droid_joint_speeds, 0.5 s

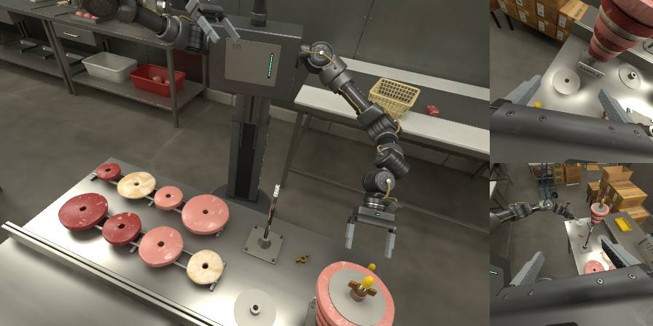R joints 121 37 -56 128 -68 15 -52, 397 -47 590, 35 74 -57, 94 -29 20, 110. L joints 38 53 -33 83 -38 -29 -100, 692 484 139, 78 -3 -62, 3 -100 8, 110. Torso joints 856. Base. Camera 1206 141 841, -75 -8 -66, -19 98 9

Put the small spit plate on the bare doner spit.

[0.00, 0.00, 0.00, 0.01, 0.00, 0.00, 0.01, 0.00, 0.26, -0.39, -0.25, -0.75, 0.31, 0.06, -0.44, 0.00, 0.000, 0.000, 0.000, 0.000]
